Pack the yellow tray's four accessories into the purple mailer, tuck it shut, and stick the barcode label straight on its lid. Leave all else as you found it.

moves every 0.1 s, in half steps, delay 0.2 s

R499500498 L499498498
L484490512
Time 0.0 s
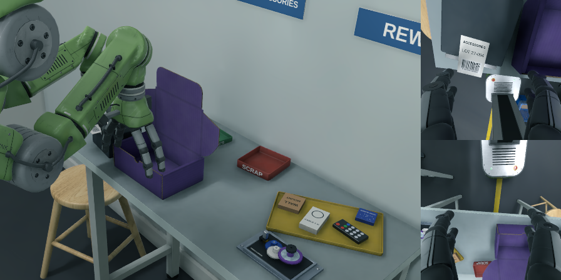C529 R462642489500600500426500567126t518426647i518574647m482574647r482426647e426607427 L426666563500600500575500433126t518574647i518426647m482426647r482574647e371619510

R499498498 L462478536500498500500
L451470548500488500500
L452470546500472500500t500499500i500501500m500501500r500499500
L458474540500462500500t500494500i500506500m500506500r500494500
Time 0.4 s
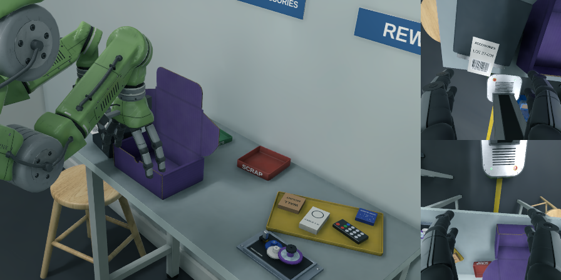C529 R462642489500600500426500567126t518426647i518574647m482574647r482426647e426607427 L420662569500600500577500436126t518574647i518426647m482426647r482574647e370617512

L459476539501460502500t500488500i500512500m500512500r500488500
L460474540501460502500t500489500i500511500m500511500r500489500
L460474540500460500500t500491500i500509500m500509500r500491500
L461474538500460500500t500499501i500507501m500507501r500493501
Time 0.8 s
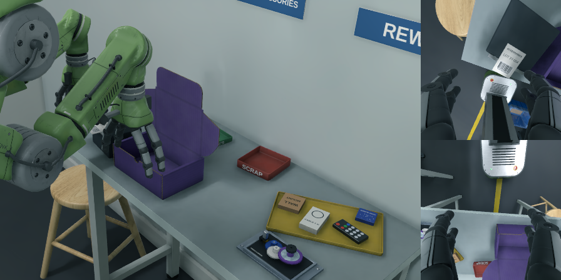C529 R462642489500600500426500567126t518426647i518574647m482574647r482426647e426607427 L412657577500600500591500459110t518563647i518437647m482437647r482563647e369615516

L459476539501460502500t500485502i500527501m500527501r500473501
L459474539501460502500t500502499i500501499m500501499r500499499e495480524
L459474539501460502500t500501499
L461474538500460500500t500505498
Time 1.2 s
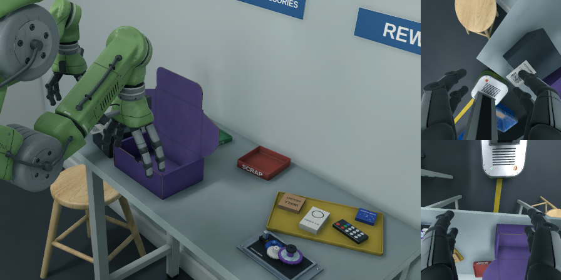C529 R462642489500600500426500567126t518426647i518574647m482574647r482426647e426607427 L403652586500600500599500487083t518553648i518454648m482454648r482546648e368612521

L461476538500462500500
L457472543501470502500
L451468548501482502500i500499500m500499500r500501500
L461474538500492500500
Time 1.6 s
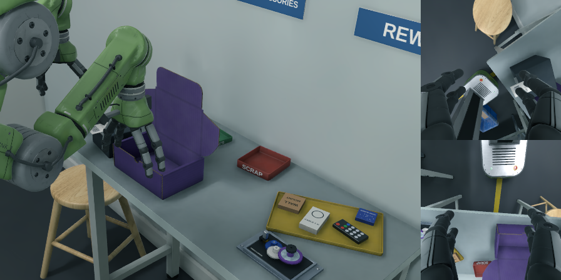C529 R462642489500600500426500567126t518426647i518574647m482574647r482426647e426607427 L395647594500600500599500513099t518558646i518443646m482443646r482557646e367608527

L481486517
hold
L500498497503500500500
hold
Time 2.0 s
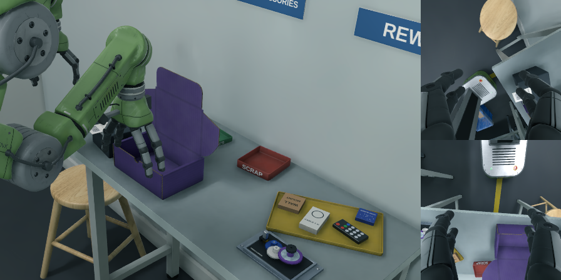C529 R462642489500600500426500567126t518426647i518574647m482574647r482426647e426607427 L390644600500600499599500517100t518558646i518442646m482442646r482558646e366605531

hold
hold
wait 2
L499498496
hold
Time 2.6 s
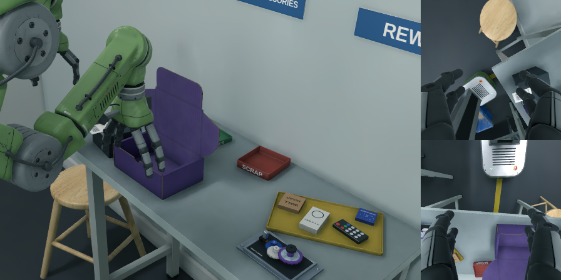C529 R462642489500600500426500567126t518426647i518574647m482574647r482426647e426607427 L390644600500600500599500517100t518558646i518442646m482442646r482558646e366605530

hold
hold
B501499500
B506496498
B515491494
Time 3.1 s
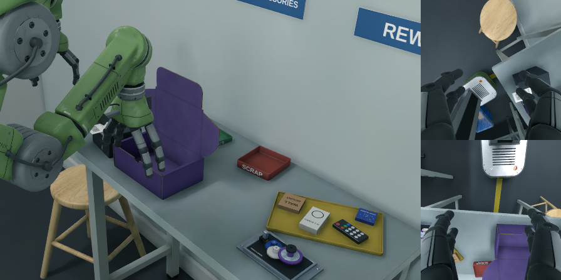C529 R462642489500600500426500567126t518426647i518574647m482574647r482426647e426607427 L390644599500600500599500517100t518558646i518442646m482442646r482558646e366605530

B526485490
B536479487
B545473484
B551469481
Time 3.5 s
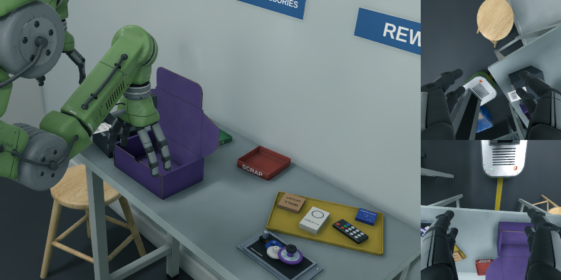C529 R470641489501600500427501568126t518426647i518574647m482574647r482426647e436607429 L400643601501600501599499515100t518558646i518442646m482442646r482558646e378606534

B554466479
B556466479
B556466479
B554467480
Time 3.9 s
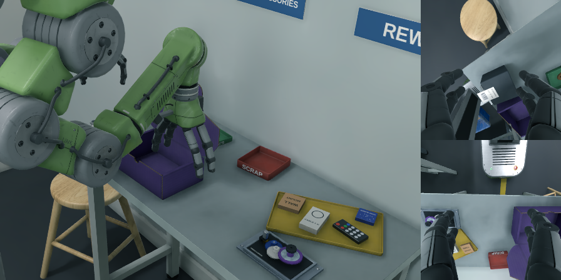C529 R498642492500600500431500572126t518426647i518574647m482574647r482426647e460607433 L434644607500600500600500510100t518558646i518442646m482442646r482558646e408605540

B549470482
B543474484
B535479487
B525485490
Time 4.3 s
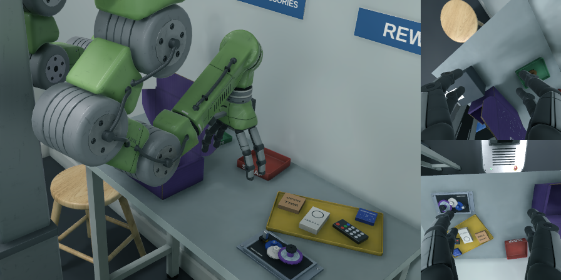C529 R524642492500600500435500576126t518426647i518574647m482574647r482426647e482607435 L467644611500600500600500504100t518558646i518442646m482442646r482558646e436605545

B515491494
hold
hold
hold
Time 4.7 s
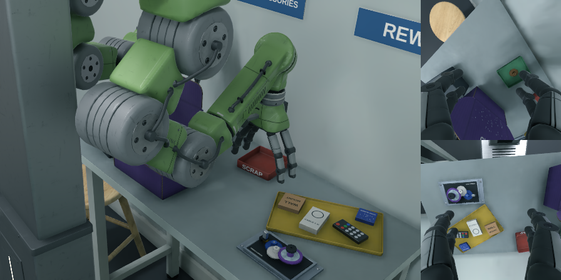C529 R536642491499600500437500577126t518426647i518574647m482574647r482426647e490607435 L482644611500600500600500502100t518558646i518442646m482442646r482558646e446605546

hold
hold
hold
hold
